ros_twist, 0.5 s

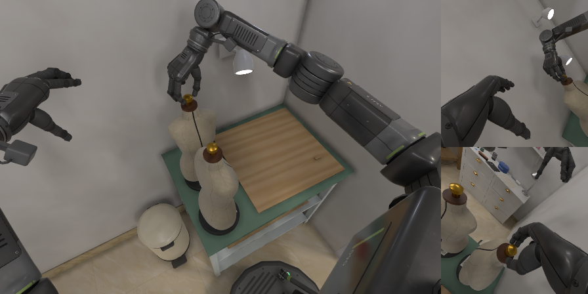R 622 -138 1185, 2 4 -100, 13 99 4, 31, tips 15 24 124, 24 70 125, 6 70 125, -10 40 66, -21 39 59. L 644 145 1317, 33 -47 -82, -47 67 -57, 96, tips 15 12 123, 21 -106 124, 4 -106 125, -13 -107 122, -28 -104 102. Base. Camera 164 170 1640, 44 -41 -80, -72 -70 -3

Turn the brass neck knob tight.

right_twist: {linear: {x: -0.001, y: 0.002, z: 0.001}, angular: {x: 0.01, y: 0.00, z: 0.11}}
right_gripper: {position: 0.031}
right_thumb: {thumb_x: 0.000, thumb_y: 0.000, thumb_z: 0.000}
right_index: {index_x: 0.000, index_y: 0.000, index_z: 0.000}
right_middle: {middle_x: 0.000, middle_y: 0.000, middle_z: 0.000}
right_ring: {ring_x: 0.000, ring_y: 0.000, ring_z: 0.000}
right_little: {little_x: 0.000, little_y: 0.000, little_z: 0.000}
left_twist: {linear: {x: 0.000, y: 0.000, z: 0.000}, angular: {x: 0.00, y: 0.00, z: 0.00}}
left_gripper: {position: 0.096}
left_thumb: {thumb_x: 0.000, thumb_y: 0.000, thumb_z: 0.000}
left_index: {index_x: 0.000, index_y: 0.000, index_z: 0.000}
left_middle: {middle_x: 0.000, middle_y: 0.000, middle_z: 0.000}
left_ring: {ring_x: 0.000, ring_y: 0.000, ring_z: 0.000}
left_little: {little_x: 0.000, little_y: 0.000, little_z: 0.000}
cmd_vel: {linear: {x: 0.000, y: 0.000}, angular: {z: 0.000}}
